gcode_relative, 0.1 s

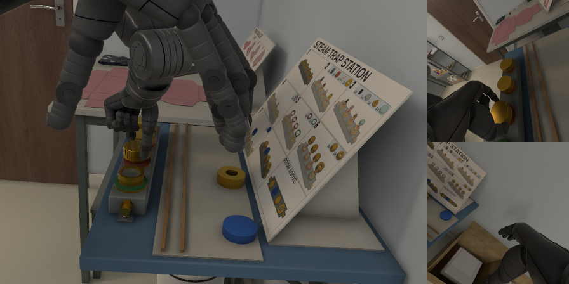R 473 -340 281, 0 0 -100, 100 0 0, 96, tips 15 -12 123, 21 106 124, 4 106 125, -13 107 122, -28 104 102. L 451 53 70, -1 0 -100, 43 -90 0, 27, tips 16 -18 124, 16 -74 125, 6 -45 62, -10 -43 56, -22 -42 51. Base. Camera 478 -603 386, 15 90 -41, 99 -12 11

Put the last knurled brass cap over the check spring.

T2 G91 G1 X-0.1 Y0.2 Z-2.5 A0.0 B0.0 C0.0 S11.4
